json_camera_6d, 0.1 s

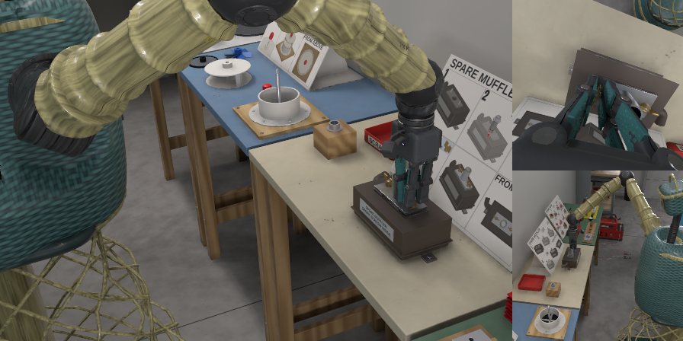R 299 44 1257, 8 86 50, -39 -44 81, 14. Base. Camera 812, -7 -86 -50
{"arm": {"position": [0.299, 0.044, 1.257], "rotation": [-0.918, 0.257, -0.301, -0.389, -0.440, 0.810], "gripper": 0.014}, "base": [0.000, 0.000, 0.000]}

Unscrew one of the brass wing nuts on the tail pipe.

{"arm": {"position": [0.301, 0.046, 1.257], "rotation": [-0.700, 0.407, -0.587, -0.711, -0.309, 0.632], "gripper": 0.000}, "base": [0.000, 0.000, 0.000]}
